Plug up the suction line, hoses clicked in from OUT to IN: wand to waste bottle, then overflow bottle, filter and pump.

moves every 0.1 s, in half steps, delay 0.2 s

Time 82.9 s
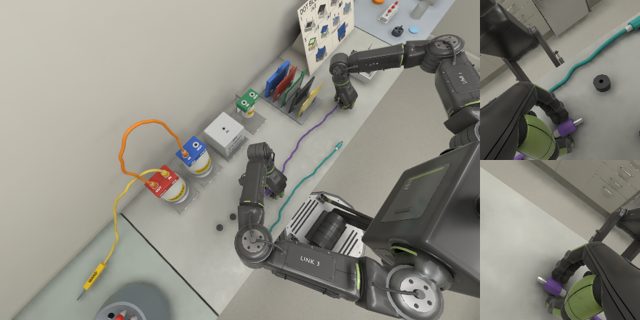C570 R613712397497599514576512436027t515525624i524568625m506567624r490540566l478539559e658633385 L526712294489599498423493564026t515474624i524433626m506434625r490460566l479461559e508642244

Rt500504500i500496500m500497501 L498504499t500495500i500506500m500503501
R500500500 L496502499
R499500502t500504500i500496500m500497501 L493502499t500495500i500507500m500504501
R499500502t500504500i500496500m500497501 L494500498t500495500i500507500m500504501
Ri500496500m500497501 Lt500500499i500502500m500504501
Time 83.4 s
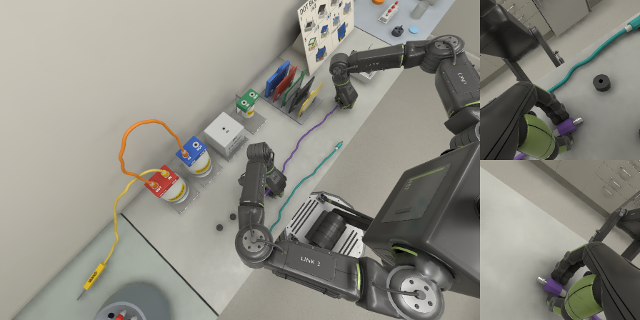C570 R613712397497599514576512436019t515529624i524564625m506563624r490540566l478539559e658633385 L526712294490599497423494564018t515470625i524438626m506437625r490460566l479461559e508642244

Rt500504500i500496500m500499501 Lt500500499m500502500
R500500500t500501500i499500500m500501500 L498500499t501488496i499507497m500503498r500500499l500500499
Rt501511497i499496499m500496499r500500499l501500499 Lt502476493i498512496m499507497r500500497l501500498
Rt502521492i498491497m499491496r500500497l501500497 Lt503469488i497515494m499511494l501500497
Rt503528489i498487495m499487495 Lt504471489i497515494r500500497
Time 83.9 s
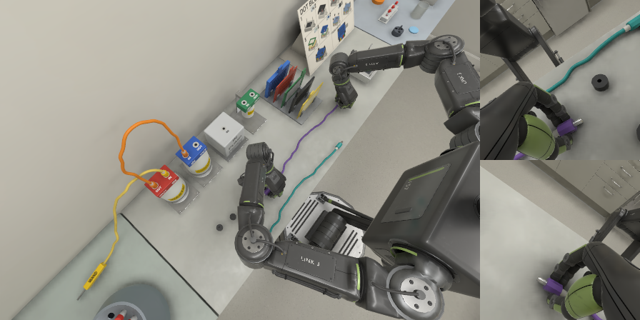C570 R613712398497599514576512436016t515531624i524562625m506562625r490540566l479539559e658633385 L526712294489599498423493564014t515469624i524440626m506439625r490460565l479461558e508642244

Rt502526490i498487495r500500497 Li497516494m500512495r500500497l501499497
R501498498i498486495m500487495r500500497l501500498 L500496497t503480494i498512496m500508497r500500497
R501490498l501501498 L500490497t503481494r500500497l500500498
R501480496t503526489r500500497l500501498 L500480497r500500497l500500498
R499460492499500507500t502519493i498491497m499491496r500500497l500500498 L497460490507500501500l500500498
